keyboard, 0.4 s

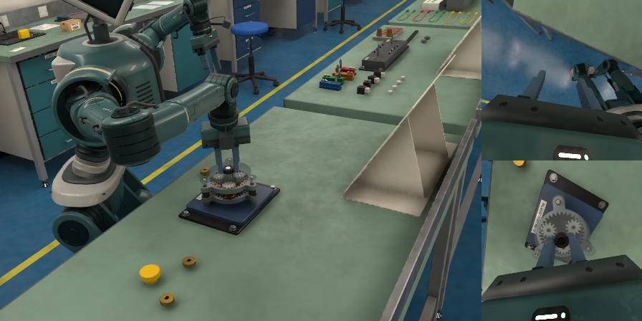R -66 563 1044, 0 99 11, 99 -1 12, 27. L -121 483 1574, 19 98 -8, -38 0 -93, 61. Base. Camera 669, -3 46 89, 100 6 0

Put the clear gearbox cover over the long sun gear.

R> f11 x5
